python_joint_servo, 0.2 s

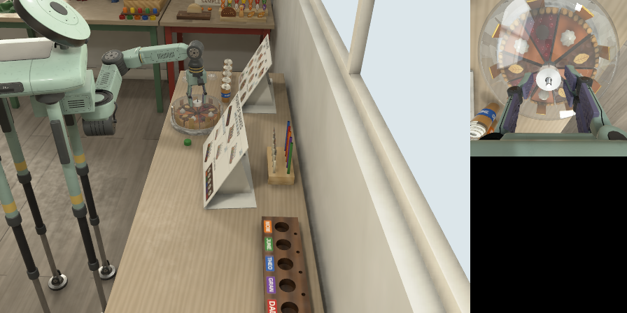R joints -83 104 78 98 74 99 67, 651 261 113, 0 0 -100, -100 -9 0, 52. Torso joints 601. Base. Camera 369 -1531 1045, 21 80 -57, 97 -24 2
arm.servo_j([-1.444, 1.809, 1.365, 1.717, 1.300, 1.732, 1.164])
arm.gripper.move(0.052)
torso.move(0.601)
base.move(0.000, 0.000, 0.000)

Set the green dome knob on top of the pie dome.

arm.servo_j([-1.444, 1.815, 1.358, 1.714, 1.294, 1.738, 1.164])
